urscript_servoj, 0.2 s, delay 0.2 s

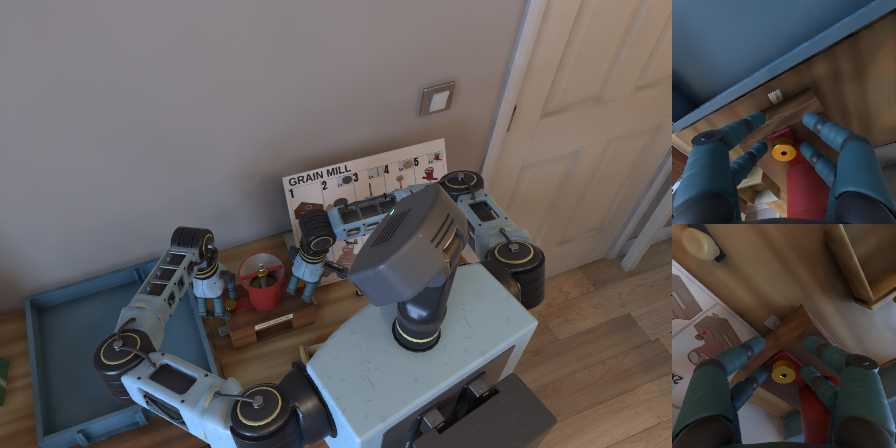R joints 69 29 -89 101 65 -78 -51, 449 -48 104, 11 8 -99, -57 82 0, 38, tips 19 -27 131, 19 27 130, -19 26 131, -19 -26 131. L joints 73 33 -88 80 -95 79 6, 510 139 103, -9 -10 -99, 76 -64 0, 37, tips 19 27 131, 19 -27 131, -19 -26 131, -19 26 131. Torso joints 825. Base. Camera -231 340 1274, 52 -36 -77, -55 -83 2
servoj([1.1993, 0.5141, -1.5519, 1.7690, 1.1304, -1.3648, -0.8981]) # right
rq_move(168) # right
set_thumb([0.019, -0.027, 0.131]) # right
set_index([0.019, 0.027, 0.130]) # right
set_middle([-0.019, 0.026, 0.131]) # right
set_ring([-0.019, -0.026, 0.131]) # right
servoj([1.2725, 0.5779, -1.5427, 1.3889, -1.6565, 1.3778, 0.1013]) # left
rq_move(170) # left
set_thumb([0.019, 0.027, 0.131]) # left
set_index([0.019, -0.027, 0.131]) # left
set_middle([-0.019, -0.026, 0.131]) # left
set_ring([-0.019, 0.026, 0.131]) # left
set_torso([0.825])
set_base([0.000, 0.000, 0.0000])

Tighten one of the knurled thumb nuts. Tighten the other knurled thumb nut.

servoj([1.2119, 0.5242, -1.5575, 1.7531, 1.1681, -1.3403, -1.0993]) # right
rq_move(207) # right
set_thumb([0.019, -0.017, 0.129]) # right
set_index([0.019, 0.014, 0.128]) # right
set_middle([-0.019, 0.013, 0.128]) # right
set_ring([-0.019, -0.013, 0.128]) # right
servoj([1.2644, 0.6039, -1.5363, 1.4303, -1.6683, 1.3603, 0.2641]) # left
rq_move(202) # left
set_thumb([0.019, 0.019, 0.129]) # left
set_index([0.019, -0.016, 0.129]) # left
set_middle([-0.019, -0.015, 0.129]) # left
set_ring([-0.019, 0.015, 0.129]) # left
set_base([0.000, 0.000, 0.0001])
